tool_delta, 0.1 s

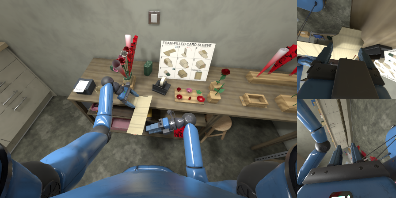R 7 650 249, -92 37 -10, 38 93 -3, 30. L -96 683 474, 69 72 -12, 24 -7 97, 84. Base. Head 0 54. Camera 754, 0 81 58, 100 0 0

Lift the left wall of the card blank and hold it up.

R500500500 L500500500500500500494 B500500500 E499500
